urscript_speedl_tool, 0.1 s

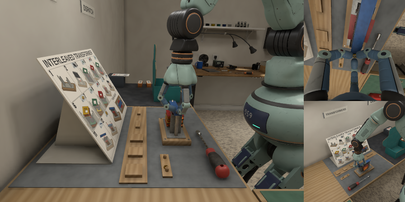R 86 209 538, 0 100 0, 96 0 -27, 11, tips 0 -13 132, 12 7 133, -12 7 133. Base. Camera 311, 1 31 95, 100 -3 0

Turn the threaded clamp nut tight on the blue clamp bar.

speedl(in_tool([0.000, 0.000, 0.000, 0.00, 0.00, 0.10]), a=5)
rq_move(252)
set_thumb([0.000, 0.000, 0.000])
set_index([0.000, 0.000, 0.000])
set_middle([0.000, 0.000, 0.000])
set_base([0.000, 0.000, 0.00])
